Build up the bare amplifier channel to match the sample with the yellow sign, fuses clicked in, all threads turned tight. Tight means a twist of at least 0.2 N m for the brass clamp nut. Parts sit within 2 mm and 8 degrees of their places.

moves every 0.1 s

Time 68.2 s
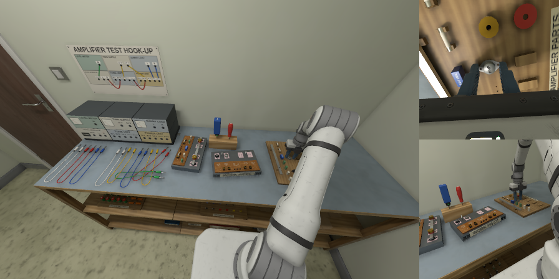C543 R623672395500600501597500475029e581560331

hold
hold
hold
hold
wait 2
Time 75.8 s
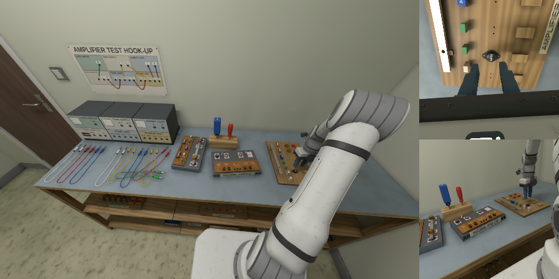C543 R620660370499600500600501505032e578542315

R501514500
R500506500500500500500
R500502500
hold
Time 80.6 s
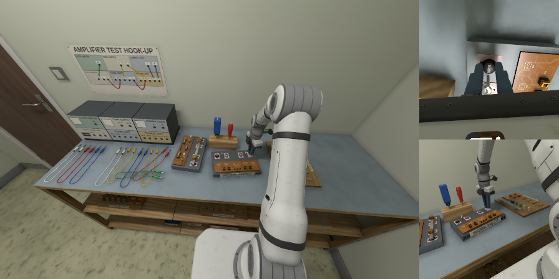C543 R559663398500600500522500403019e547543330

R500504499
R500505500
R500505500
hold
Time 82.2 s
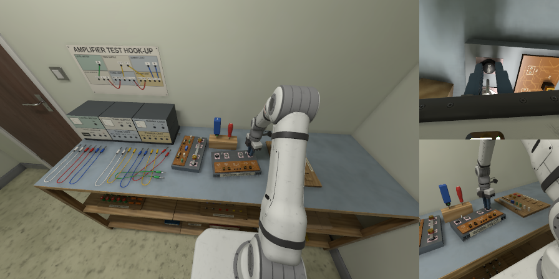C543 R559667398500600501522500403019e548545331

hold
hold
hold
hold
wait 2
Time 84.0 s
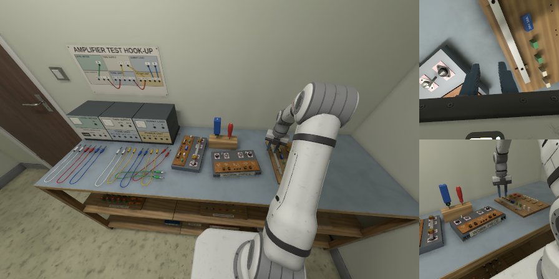C543 R589654392500600500591501459029e560540323

R536509493500468500500
R531518493500473500500
R518521496500483499500
R507517499500493499500
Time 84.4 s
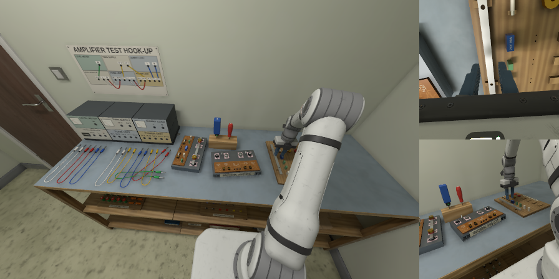C543 R600661390500600500600500491029e567544324

R500511500
R500505500
hold
hold
hold
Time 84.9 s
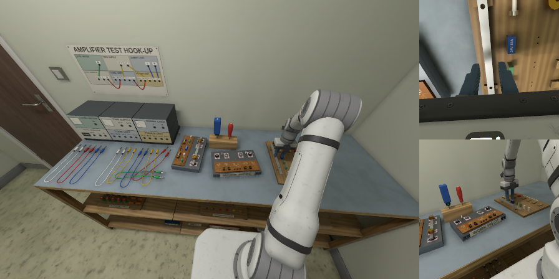C543 R600663390500600500600500492029e568546326

R499506500
R499512500
R499516500
R500516500501500500500
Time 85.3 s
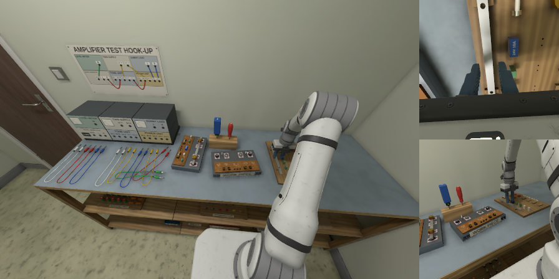C543 R600667390500600500600500491029e569548327

R500513499
R500509499
hold
hold
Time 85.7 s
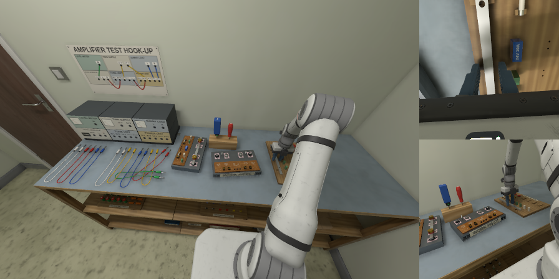C543 R600672390500600501600500491029e569550329

R500500500500500500478
hold
hold
hold
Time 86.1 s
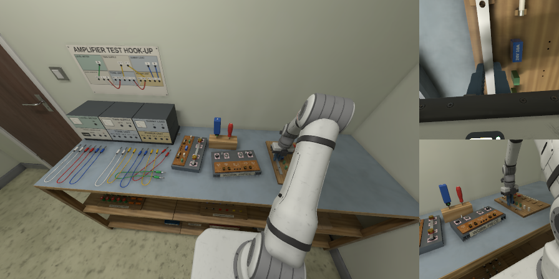C543 R600672390500600501600500491014e569550329

hold
hold
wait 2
R500493500
R500486500
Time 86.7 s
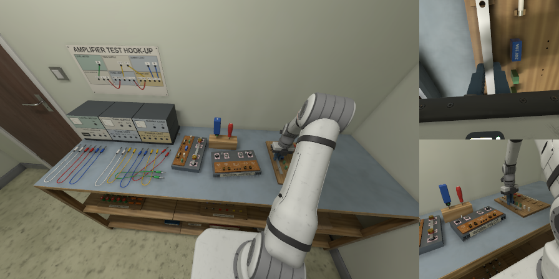C543 R600670390500600501600500491013e569549328

R500474500
R497465500500502500500
R483464501500510500500
R468470503500519500500
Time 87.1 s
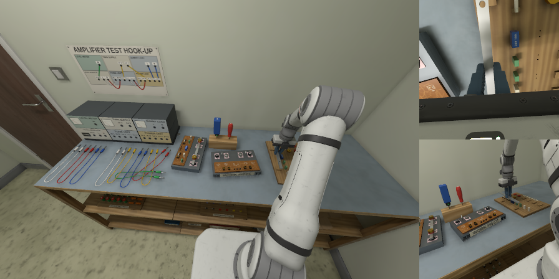C543 R596658390500600501599500485013e565543323

R456483504500526500500
R449495505499530500500
R446500505499531500500
R445500505500532500500
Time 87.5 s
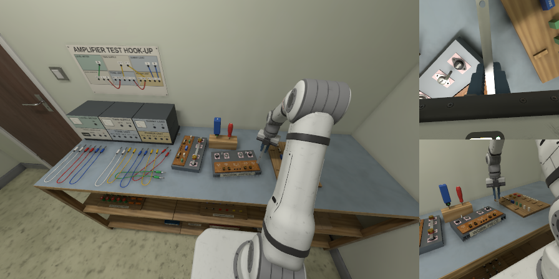C543 R572654392501600500580499440013e554538322

R446499505501532501500
R446499505501532501500
R446500505500532501500
R446500505500532500500
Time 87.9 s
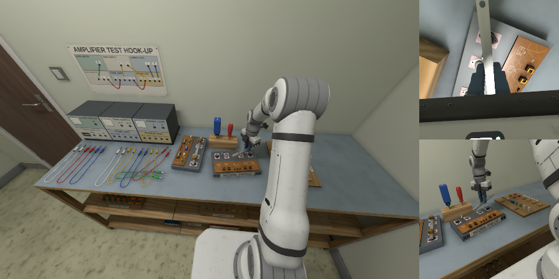C543 R551654394500600501548500412013e543537322

R447499505500532500500
R451500505500529501500
R467507503500520501500
R484513501501510500500
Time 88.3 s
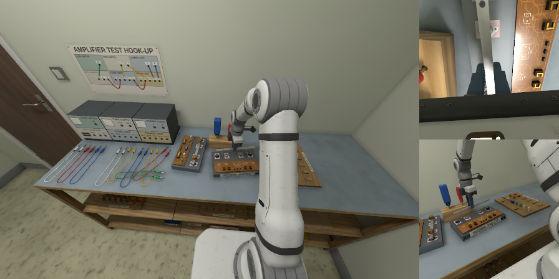C543 R531656396500600500508500400013e534538324

R495511500501504500500
R498505500
hold
hold
R501500500
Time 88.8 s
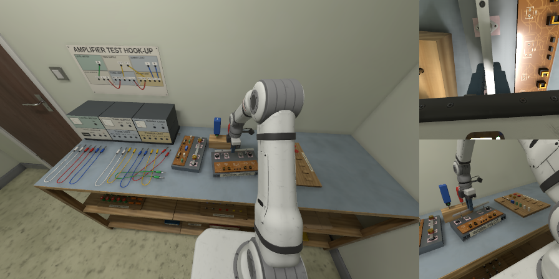C543 R530658396500600501506501400013e533539326

hold
hold
hold
R500501500
R500502499
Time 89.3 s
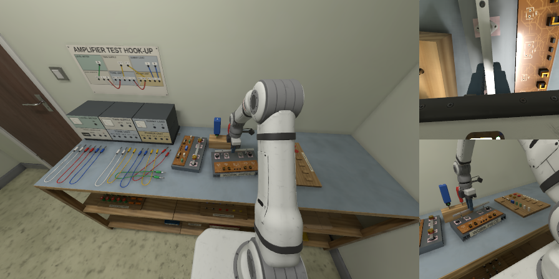C543 R530658397500600501506501400013e533539326

R500504499
R500506499
R500508500
R500509500
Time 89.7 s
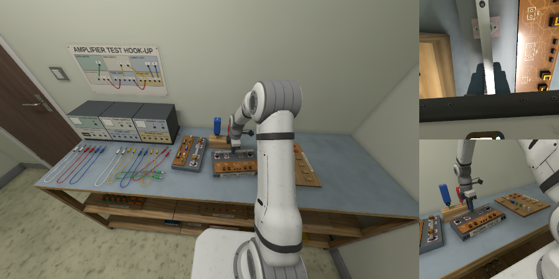C543 R530661396500600501506501400013e533540327

R500509500
R500508500
R500508500
R500507499
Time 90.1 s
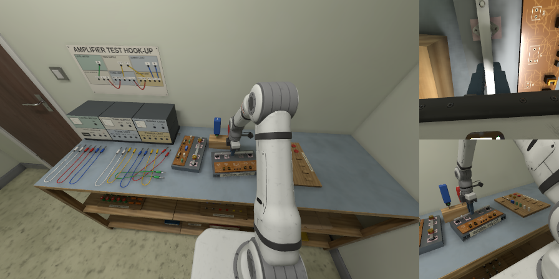C543 R530665396500600501506501400013e533542329

R500504499
hold
hold
R500501500500500500510
hold
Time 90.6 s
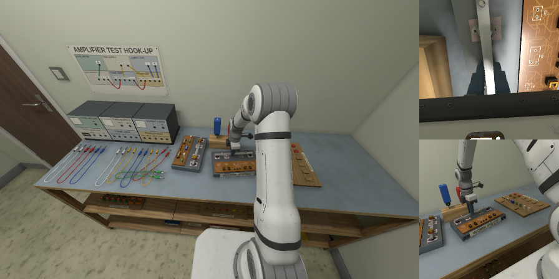C543 R530666396500600501506501400013e533542330

hold
hold
hold
hold
R500493500
